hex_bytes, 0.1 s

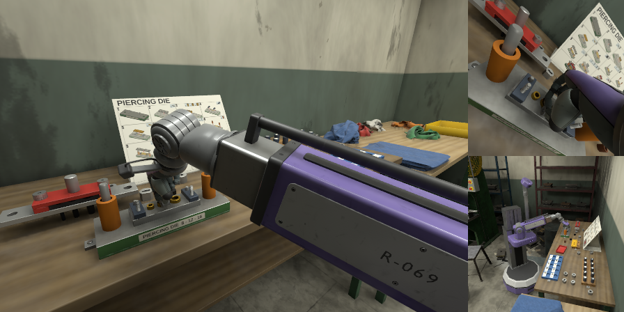R -171 278 452, -1 100 6, -56 -6 83, 0, tips 17 45 100, 20 53 99, 7 32 70, -8 28 64, -17 31 57. Base. Camera 323, 0 33 95, 100 0 0

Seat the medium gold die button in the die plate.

7F48037FF8598447F2FEE800800800800800800800800800800800800800800800800800800
